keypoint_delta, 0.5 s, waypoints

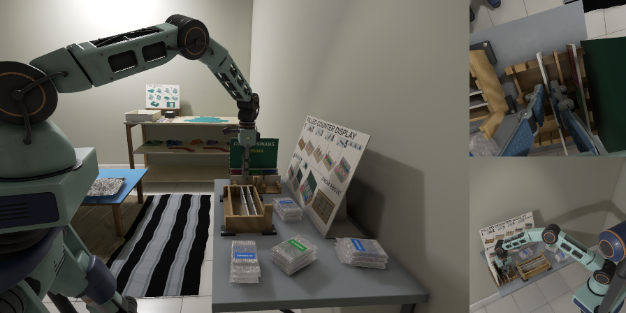R 51 332 907, 0 100 0, -8 0 100, 13. Base. Camera 400, 1 28 96, 100 -3 0

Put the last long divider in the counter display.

R500510500499500513501500487 B500500500
